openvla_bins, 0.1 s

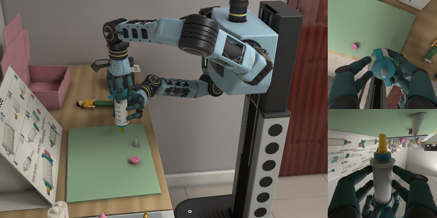R -144 7 1452, -42 44 -79, 91 23 -36, 36, tips 20 -25 130, 19 27 131, -19 26 131, -19 -25 131. L -146 -51 1404, -1 86 51, -44 -47 77, 46, tips 18 31 131, 19 -31 131, -19 -31 131, -19 32 131. Base. Camera 851, 2 -87 -50

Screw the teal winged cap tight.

128 128 128 128 128 128 48 128 128 128 128 128 128 128 128 128 128 128 128 128 128 128 128 128 128 39 128 127 128 128 129 128 128 129 128 128 128 128 128 128 128
